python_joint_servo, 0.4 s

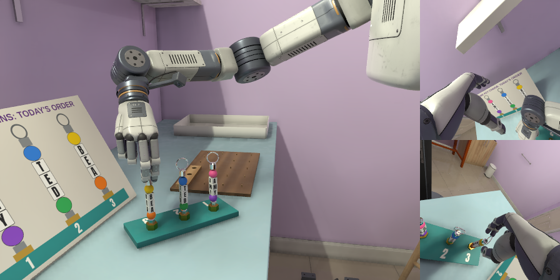R joints 62 18 -70 71 96 -79 -74, 530 0 140, 1 0 -100, -48 88 0, 31, tips 15 24 124, 23 70 126, 6 70 125, -10 40 66, -21 39 59. L joints 101 10 -71 77 62 -97 61, 625 -19 495, 0 0 -100, -100 0 0, 96, tips 15 12 123, 21 -106 124, 4 -106 125, -13 -107 122, -28 -104 102. Torso joints 791. Camera 281 565 364, 21 -94 -26, -98 -21 -2
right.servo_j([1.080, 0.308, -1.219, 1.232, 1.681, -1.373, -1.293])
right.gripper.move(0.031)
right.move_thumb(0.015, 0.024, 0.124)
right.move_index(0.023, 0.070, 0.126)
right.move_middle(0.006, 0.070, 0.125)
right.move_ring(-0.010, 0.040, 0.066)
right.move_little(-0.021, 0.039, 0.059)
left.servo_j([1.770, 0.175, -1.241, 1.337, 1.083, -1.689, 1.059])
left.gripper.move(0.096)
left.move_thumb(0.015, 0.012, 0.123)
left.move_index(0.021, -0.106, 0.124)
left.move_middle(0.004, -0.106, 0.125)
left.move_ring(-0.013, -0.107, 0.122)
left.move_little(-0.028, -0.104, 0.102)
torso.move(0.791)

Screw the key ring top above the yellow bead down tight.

right.servo_j([1.206, 0.016, -1.328, 0.793, 1.685, -1.834, -2.127])
right.gripper.move(0.017)
right.move_thumb(0.015, 0.030, 0.124)
right.move_index(0.023, 0.062, 0.126)
right.move_middle(0.006, 0.062, 0.125)
right.move_ring(-0.010, 0.040, 0.065)
